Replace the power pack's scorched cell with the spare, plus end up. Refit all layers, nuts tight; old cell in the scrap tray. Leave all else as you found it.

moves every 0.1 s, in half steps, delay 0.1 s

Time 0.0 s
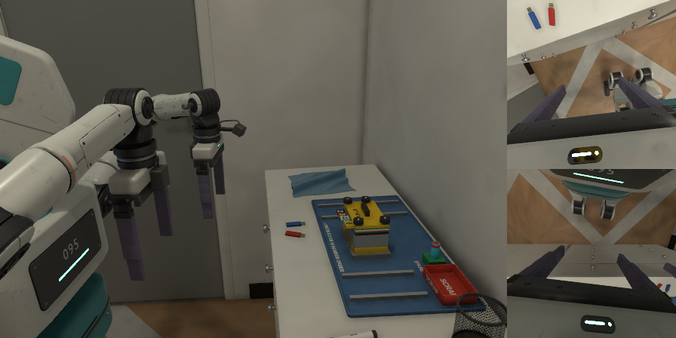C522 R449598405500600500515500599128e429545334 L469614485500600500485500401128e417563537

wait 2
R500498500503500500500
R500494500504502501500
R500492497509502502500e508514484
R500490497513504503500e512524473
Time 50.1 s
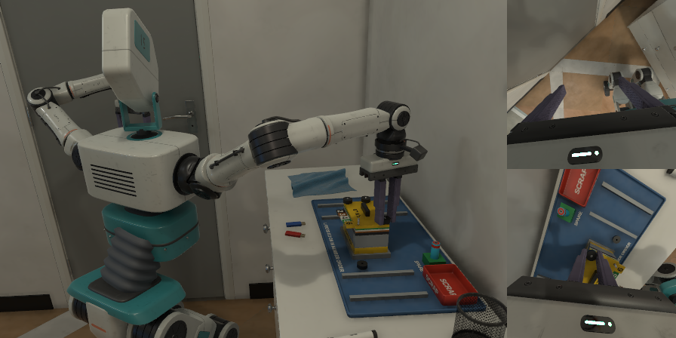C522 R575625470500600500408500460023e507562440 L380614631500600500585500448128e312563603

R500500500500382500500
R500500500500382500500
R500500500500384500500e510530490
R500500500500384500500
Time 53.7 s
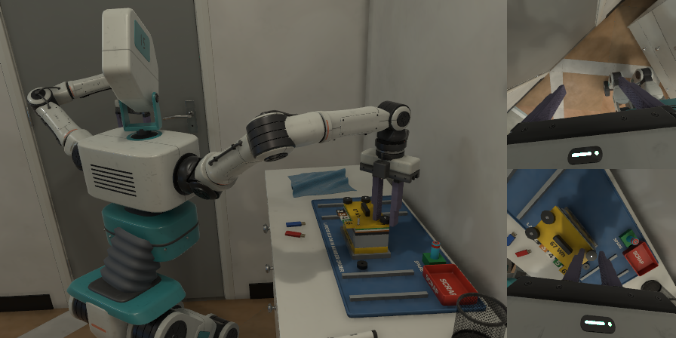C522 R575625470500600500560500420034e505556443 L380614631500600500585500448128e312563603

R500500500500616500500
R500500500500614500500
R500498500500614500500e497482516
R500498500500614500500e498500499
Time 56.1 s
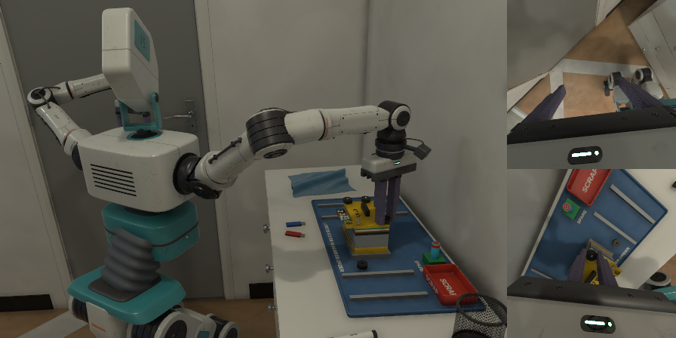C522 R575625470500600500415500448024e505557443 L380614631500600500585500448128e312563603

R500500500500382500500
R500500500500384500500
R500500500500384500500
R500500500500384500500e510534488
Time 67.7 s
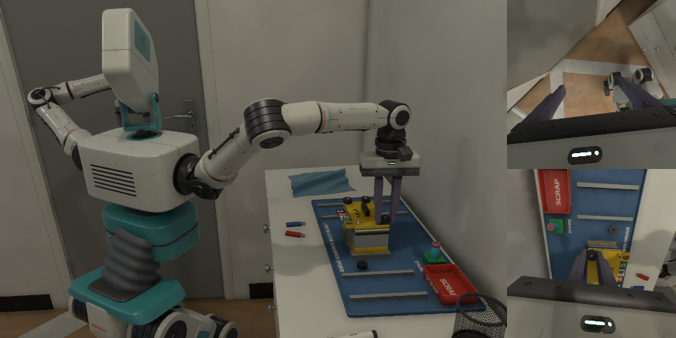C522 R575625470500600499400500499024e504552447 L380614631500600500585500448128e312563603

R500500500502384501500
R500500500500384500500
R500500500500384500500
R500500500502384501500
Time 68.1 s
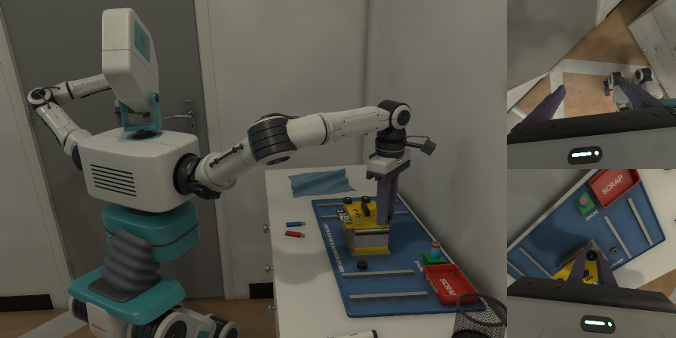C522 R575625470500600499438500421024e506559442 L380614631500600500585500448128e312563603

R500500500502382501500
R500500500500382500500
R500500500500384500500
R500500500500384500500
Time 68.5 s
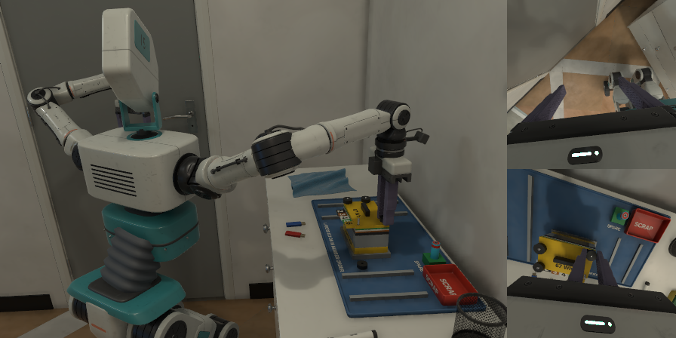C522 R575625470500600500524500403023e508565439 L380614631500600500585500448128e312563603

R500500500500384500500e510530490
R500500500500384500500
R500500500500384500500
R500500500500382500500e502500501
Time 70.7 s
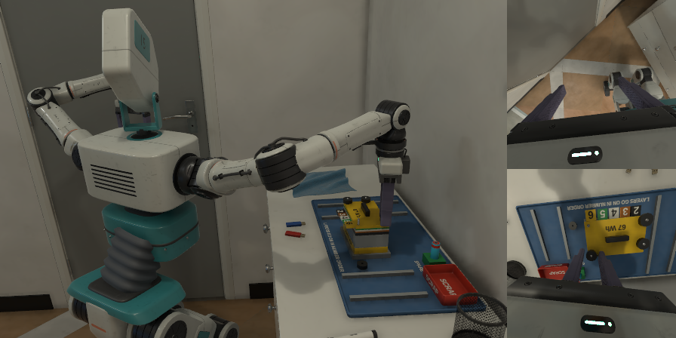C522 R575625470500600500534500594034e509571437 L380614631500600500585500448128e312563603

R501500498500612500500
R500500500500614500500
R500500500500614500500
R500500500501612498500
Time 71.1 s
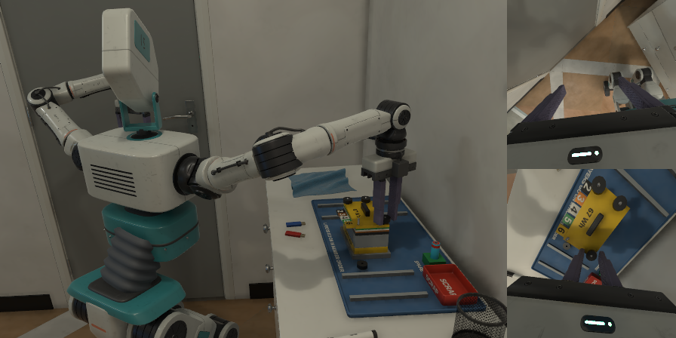C522 R575625470500600500594501534034e508566439 L380614631500600500585500448128e312563603

R500500500501612498500
R500500500500612500500
R500500500500612500500
R500500500500614500500
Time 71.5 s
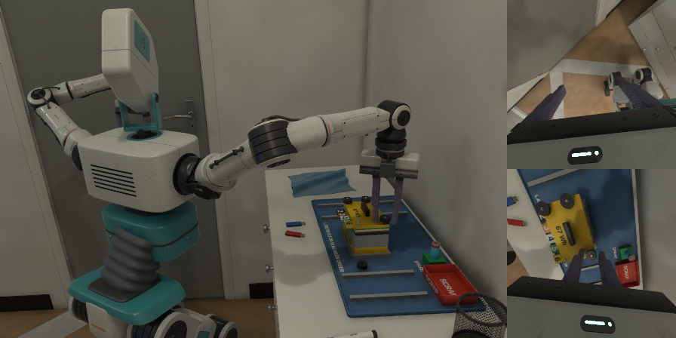C522 R575625470500600500587500451034e506559442 L380614631500600500585500448128e312563603

R500500500500614500500
R500500500500612500500
R500498500498612499500
R500498500498612499500e494472523
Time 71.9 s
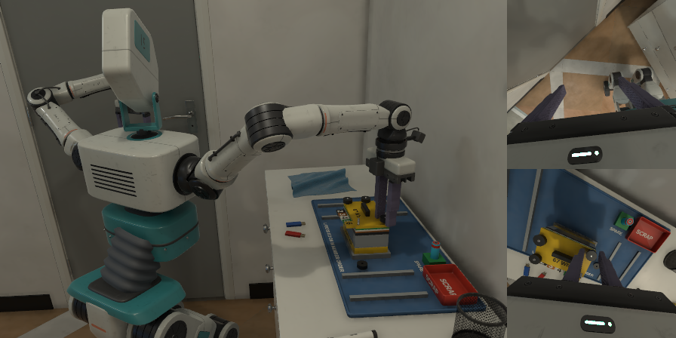C522 R575625470499600500518500402034e505552446 L380614631500600500585500448128e312563603

R500500500500612500500e498488509
R500500500501612498500e498500499
R500502500500612500500e500504497
R500500500500612500500e502500501
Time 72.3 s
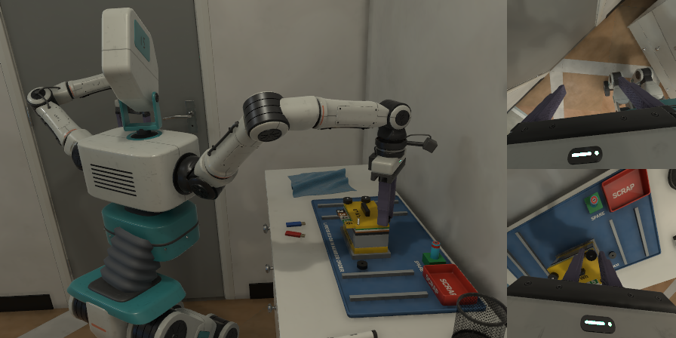C522 R575625470500600500437500422034e504549449 L380614631500600500585500448128e312563603

R502500501500612500500e500496503
R500500500500614500500e500498500
R498500499500614500500e500500500
R500500500500608500500e499496504
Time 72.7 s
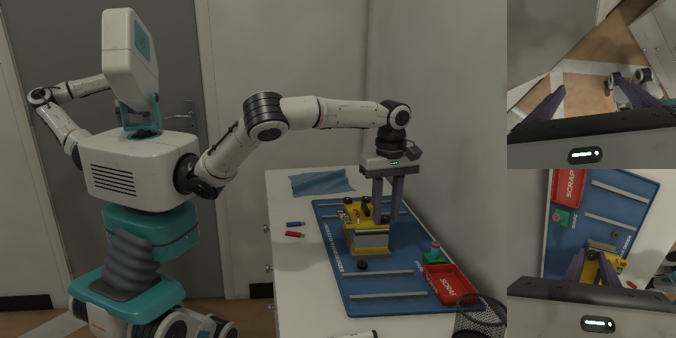C522 R575625470500600500400500498034e504549449 L380614631500600500585500448128e312563603

R500500500499586502500
R500500500499560502484
R500500500500532500500
hold
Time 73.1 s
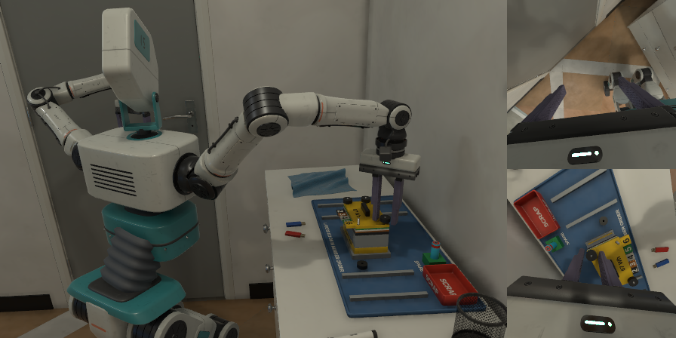C522 R575625470499600500420500560034e504546452 L380614631500600500585500448128e312563603

hold
R500500500500490500500
R500500500500450500493
R500500500500406500504
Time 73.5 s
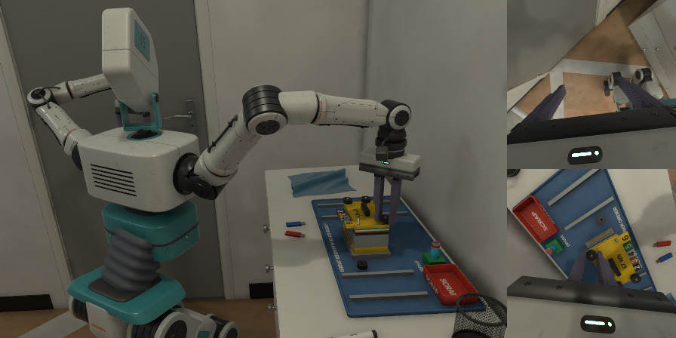C522 R575625470500600500421500561024e503546452 L380614631500600500585500448128e312563603

R500500500500386500500e506540464
R500500500500384500500
R500500500502384501500
R500500500502384501500
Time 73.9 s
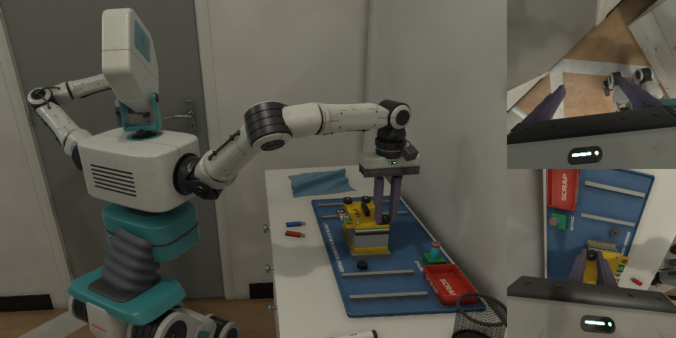C522 R575625470500600499401500486024e505554445 L380614631500600500585500448128e312563603

R500500500500384500500
R500500500500384500500
R500500500500384500500
R500500500500382500500
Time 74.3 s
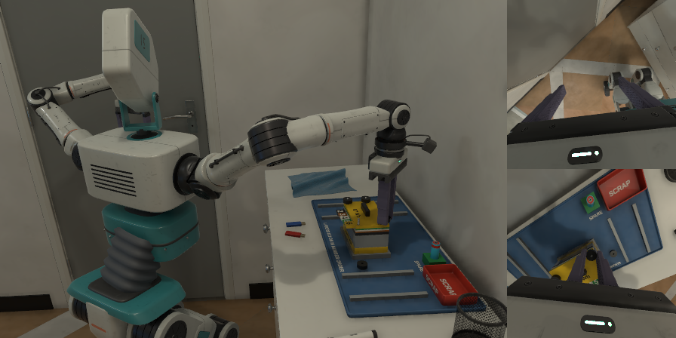C522 R575625470500600500449499414024e506561441 L380614631500600500585500448128e312563603

R500500500502382501500
R500500500502384501500
R500500500500384500500
R500500500500384500500
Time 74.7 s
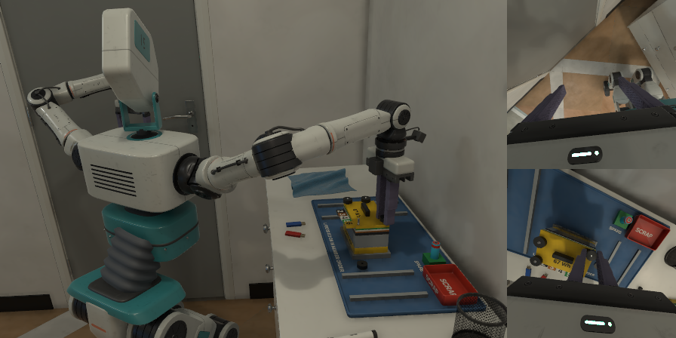C522 R575624470500600499536500407024e508567438 L380614631500600500585500448128e312563603

R500500500502384501500e509530492
R500500500502382501500
R500500500500382500500e504508498
R500500500500384500500e500498500
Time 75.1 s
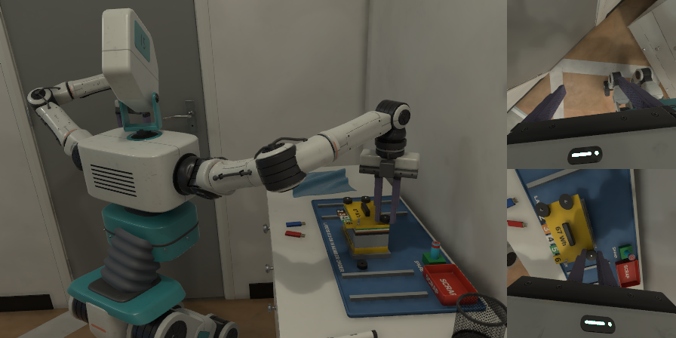C522 R575624470500600500595500470024e510572437 L380614631500600500585500448128e312563603

R500500500500384500500
R500500500500384500500e499494502
R500500500500384500500
R500500500500382500500e503504500
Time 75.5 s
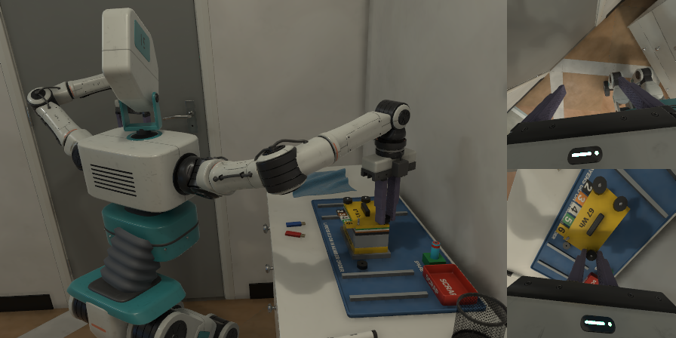C522 R575624470500600500583500555024e510572437 L380614631500600500585500448128e312563603

R500500500499382502500e499496502
R500500500499388502500
R500498500500410500500
R500494500500436500500
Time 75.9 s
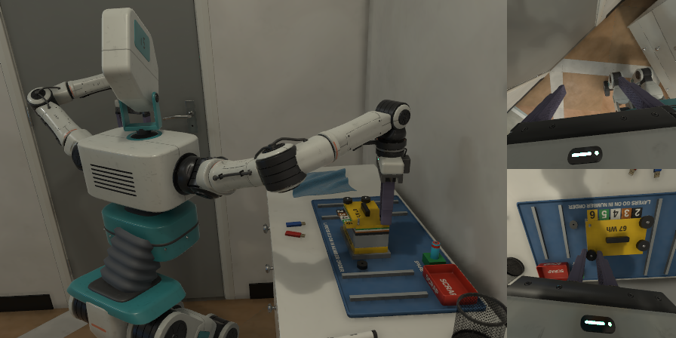C522 R575624470500600500510500600024e510572437 L380614631500600500585500448128e312563603

R500496500500466500500
hold
R500500500
hold
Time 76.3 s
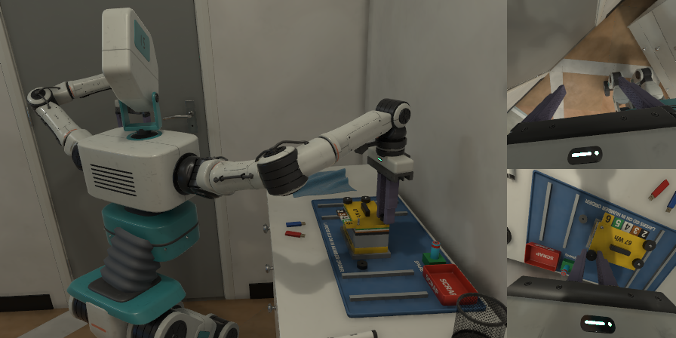C522 R575624470500600500480500598024e511574437 L380614631500600500585500448128e312563603

R500496500500504500500
R500484500500518500500
R500472497500538500500
R500464487500560500500e488460511
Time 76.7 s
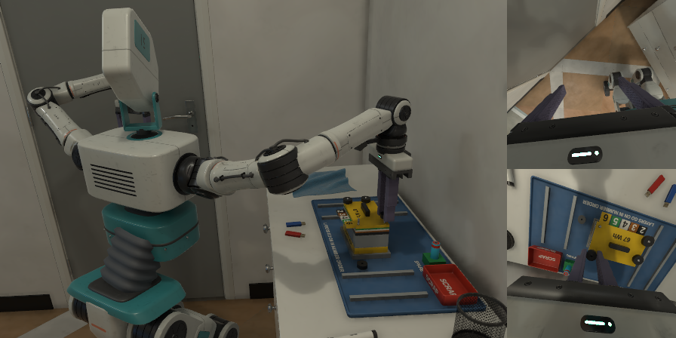C522 R575621470500600500490500599024e511573437 L380614631500600500585500448128e312563603

R499464473500576500500e480450512
R500482459500584500500
R501506449500588500500
R500530456500590500500
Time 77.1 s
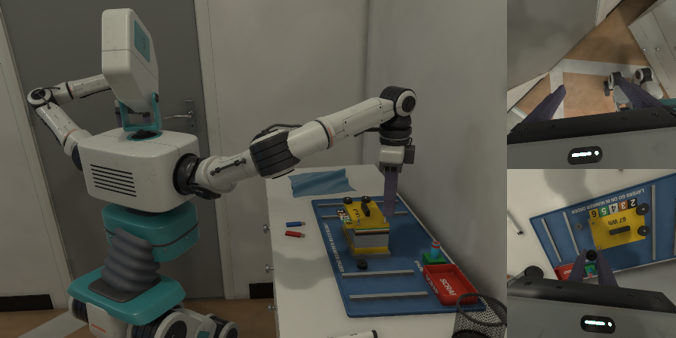C522 R575616463500600500547500588024e507565439 L380615631500600500585500448128e312563603

R498548470500594500500
R500564487498594499500
R501574496498596499500e495508491
R500578500500596500500
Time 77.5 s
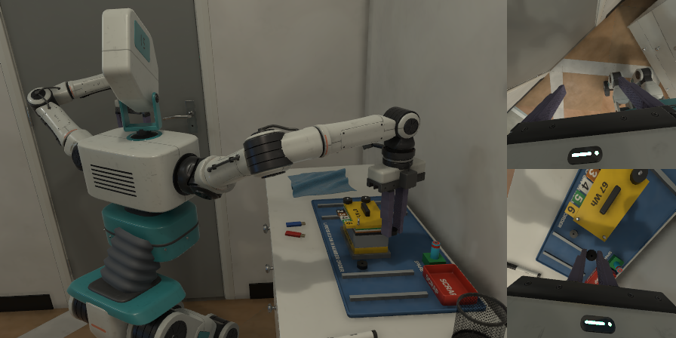C522 R575628458500600499594500535024e504564437 L380614631500600500585500448128e312563603

R500576500500592500500
R497564500500578500500
R499550502501562498500
R500534500501536498500
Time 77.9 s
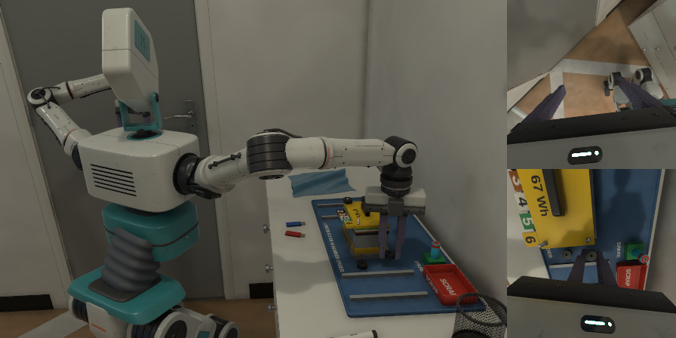C522 R575644458499600500596500471024e504565436 L380614631500600500585500448128e312563603

R500520500
R500512500
R500510500500500500510
hold
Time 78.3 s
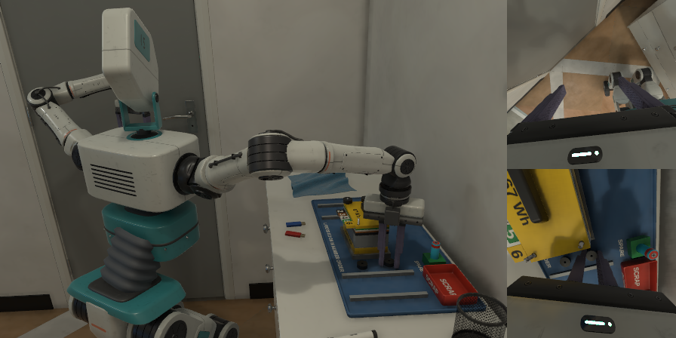C522 R575648458500600500592500462024e505565436 L380614631500600500585500448128e312563603

hold
hold
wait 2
R500476500500526500500
R500450500500558500500
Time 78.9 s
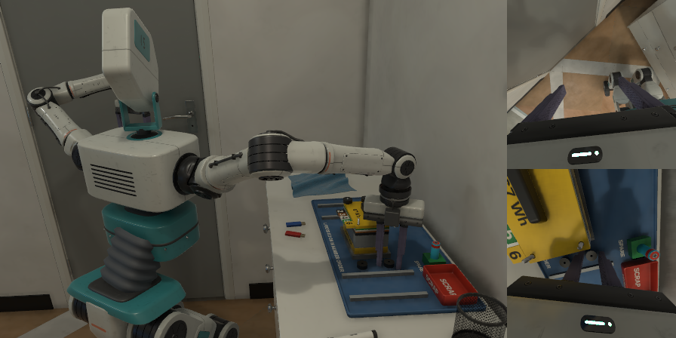C522 R575649458500600500592500461034e505566436 L380614631500600500585500448128e312563603

R500426500499582502500
R500414500499598502500
R500408503500608500500
R499412507500610500500
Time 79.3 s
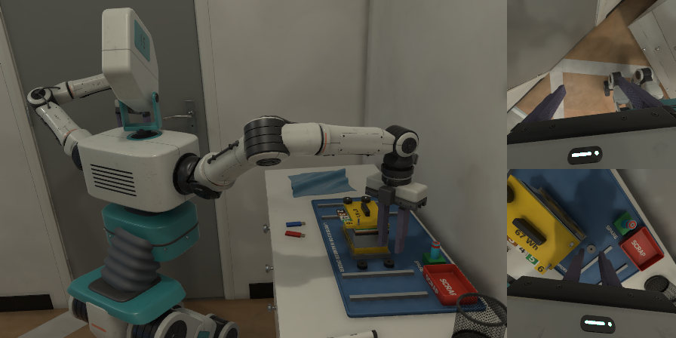C522 R575634458499600500555500417034e503557441 L380614631500600500585500448128e312563603

R498430522500608500500
R497450542500608500500
R494474565500608500500
R492494582500608500500
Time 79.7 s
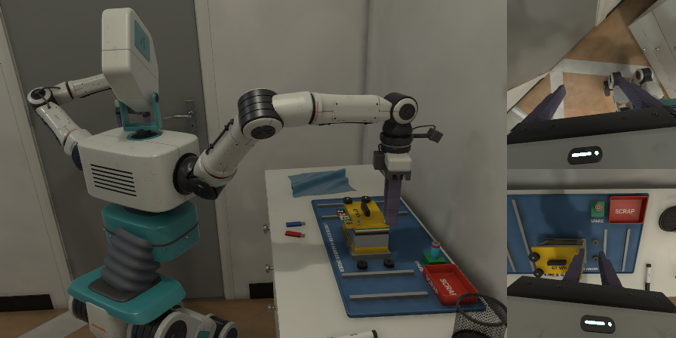C522 R575618463500600500474500403034e501546451 L380614631500600500585500448128e312563603

R492504589500608500500
R492506592500606500500e506472556
R492506592500604500500e509490533
R493508587500604500500e512496523
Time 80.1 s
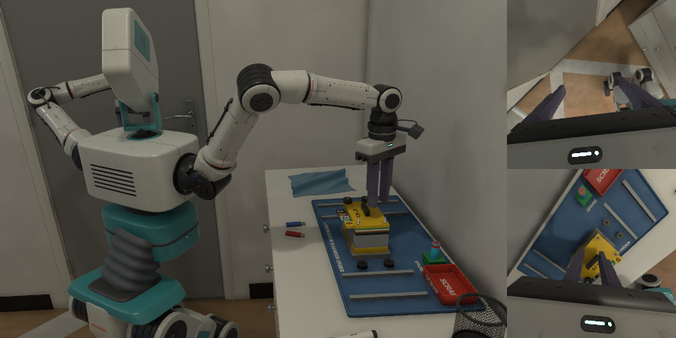C522 R573617482500600499412500453034e501537465 L380614631500600500585500448128e312563603

R493506575501588498500e514502511
R494504557503566500500e514508499
R496502530502538501500e511508496
hold
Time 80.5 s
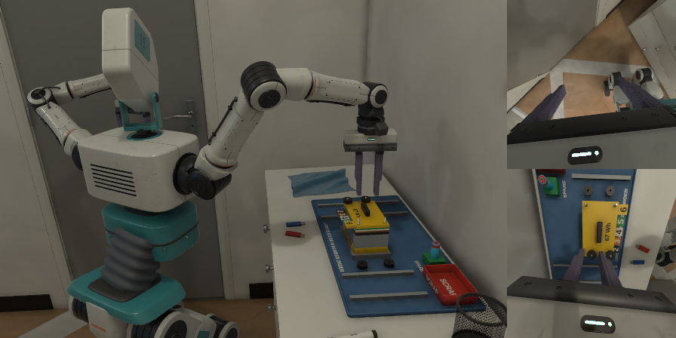C522 R571619499500600499401500517034e504537468 L380614631500600500585500448128e312563603

hold
hold
hold
hold
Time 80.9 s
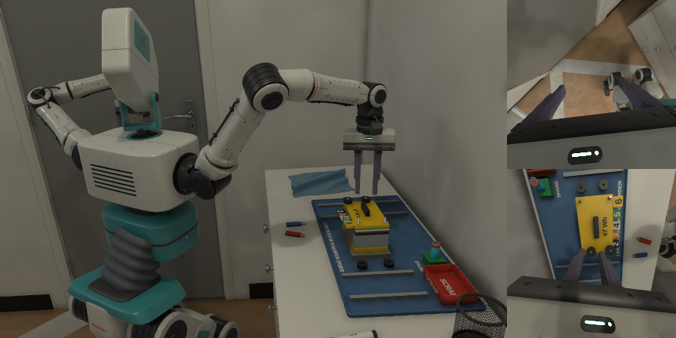C522 R571619500500600500403500522034e505537468 L380614631500600500585500448128e312563603

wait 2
R501514498500522500500e503508490
R501526498500542500500e509516479
R500530500500544500500e512520476
R500526500500538500484e511520478
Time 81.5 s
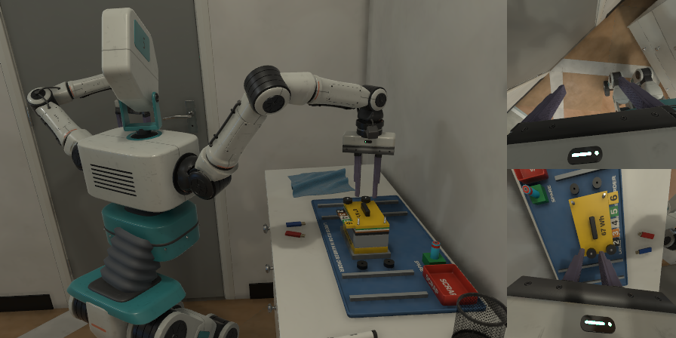C522 R571622500500600500407500538034e506539466 L380614631500600500585500448128e312563603

R500516500500518500500e507514485
R500504500500498500500
R500500500500492500500
R500500500
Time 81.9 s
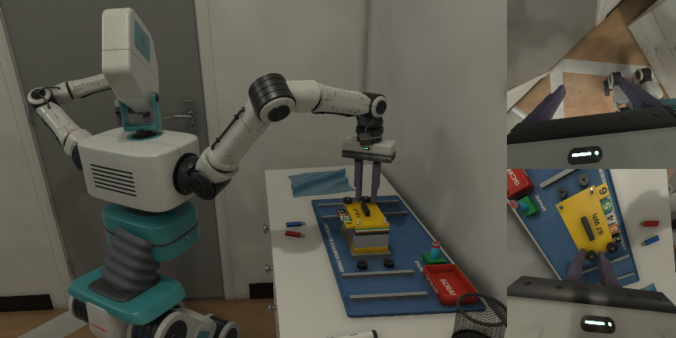C522 R571625500500600500414500551024e508542463 L380614631500600500585500448128e312563603

hold
R500500500500500500493
R500500500500500500504
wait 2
R500500500500450500500e514532465
R500500500500400500500
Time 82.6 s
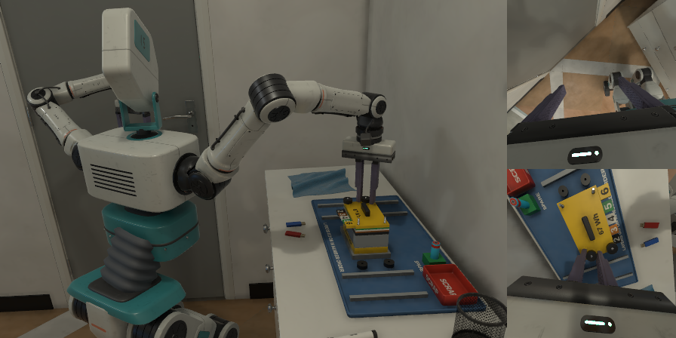C522 R571625500500600500411500545024e508542463 L380614631500600500585500448128e312563603

R500500500502384501500
R499500502502384501500e518548466
R499500502502384501500
R499500502502384501500
